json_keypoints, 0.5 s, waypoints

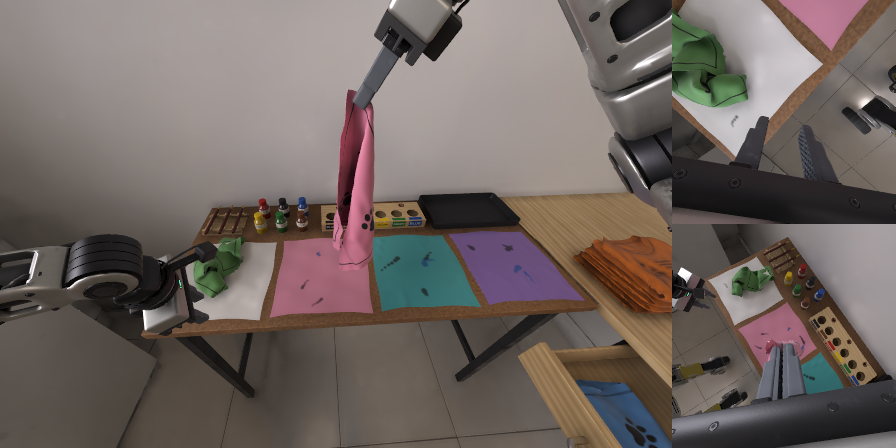R 467 -39 1254, 30 44 -85, 94 -30 17, 2. L 343 270 911, 25 0 -97, -84 -49 -22, 36. Base. Head 0 42. Camera 127 0 1328, 74 0 -67, 0 -100 0
{"right": {"points": [431.1, -91.4, 1355.9, 456.6, -35.7, 1252.1, 476.7, -42.2, 1255.8]}, "left": {"points": [313.0, 269.8, 1027.5, 320.0, 255.9, 905.3, 366.8, 283.3, 917.6]}, "base": [0.0, 0.0, 0.000], "head": [-0.001, 0.733]}

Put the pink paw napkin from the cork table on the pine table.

{"right": {"points": [427.1, -91.4, 1357.6, 454.2, -36.0, 1254.2, 473.0, -42.0, 1257.8]}, "left": {"points": [310.2, 269.8, 1028.7, 317.8, 255.9, 906.5, 364.6, 283.3, 919.0]}, "base": [-119.8, 0.0, 0.000], "head": [-0.003, 0.732]}
